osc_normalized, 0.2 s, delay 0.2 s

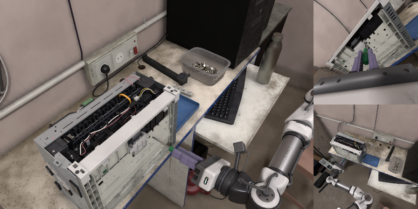R 742 141 950, 100 -3 -7, -6 -83 -55, 15. Camera 543 493 1521, 44 -57 -70, -80 -60 -1

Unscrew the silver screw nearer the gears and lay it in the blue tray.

[-0.012, -0.001, -0.009, 0.704, -0.039, -0.005, 1.00]
